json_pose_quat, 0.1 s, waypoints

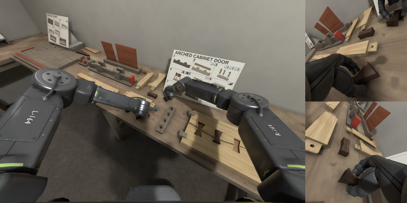R 675 -109 27, 0 0 -100, 86 52 0, 33, tips 13 16 105, 20 62 105, 6 62 106, -8 34 55, -18 33 50. L 532 64 27, 0 0 -100, -96 -29 0, 34, tips 13 -16 104, 20 -62 105, 5 -63 105, -8 -34 55, -18 -33 50. Base. Head 0 48. Camera 134 0 583, 67 0 -74, 0 -100 0
{"right": {"position": [0.675, -0.109, 0.027], "rotation": [0.001, -0.491, -0.871, -0.002], "gripper": 0.033, "thumb": [0.013, 0.016, 0.105], "index": [0.020, 0.062, 0.105], "middle": [0.006, 0.062, 0.106], "ring": [-0.008, 0.034, 0.055], "little": [-0.018, 0.033, 0.050]}, "left": {"position": [0.532, 0.064, 0.027], "rotation": [0.000, -0.803, 0.596, 0.001], "gripper": 0.034, "thumb": [0.013, -0.016, 0.104], "index": [0.020, -0.062, 0.105], "middle": [0.005, -0.063, 0.105], "ring": [-0.008, -0.034, 0.055], "little": [-0.018, -0.033, 0.050]}, "base": [0.000, 0.000, 0.000], "head": [0.000, 0.836]}

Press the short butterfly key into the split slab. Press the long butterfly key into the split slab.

{"right": {"position": [0.675, -0.109, 0.028], "rotation": [0.001, -0.491, -0.871, 0.001], "gripper": 0.032, "thumb": [0.013, 0.018, 0.105], "index": [0.019, 0.062, 0.105], "middle": [0.006, 0.060, 0.106], "ring": [-0.008, 0.034, 0.054], "little": [-0.018, 0.033, 0.049]}, "left": {"rotation": [-0.001, -0.803, 0.596, -0.001], "thumb": [0.013, -0.017, 0.104], "index": [0.020, -0.061, 0.104]}, "head": [-0.001, 0.833]}
